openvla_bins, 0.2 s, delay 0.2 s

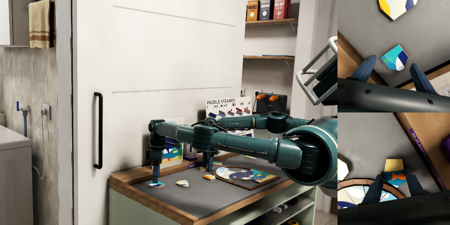R 186 259 1612, -4 99 16, -34 -17 93, 47. L -51 265 1388, -4 99 15, -5 14 -99, 74. Base. Camera 520, 4 -99 -15

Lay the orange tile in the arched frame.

129 119 125 128 125 127 98 128 128 128 128 128 128 171 128 128 128
